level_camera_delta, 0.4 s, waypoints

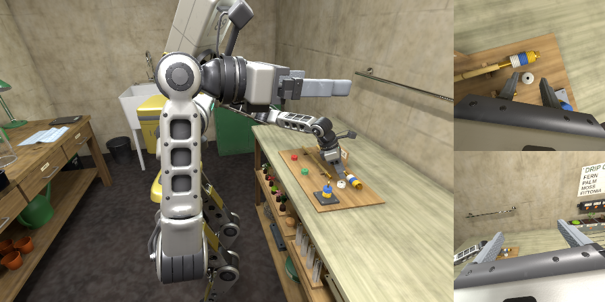R 133 89 363, 97 13 20, 21 -6 -98, 110. L 421 547 749, 44 88 -19, -38 0 -92, 44. Base. Camera 627, -3 49 87, 100 7 0

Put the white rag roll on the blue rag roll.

R500500500 L503551499500500499500 B500500500
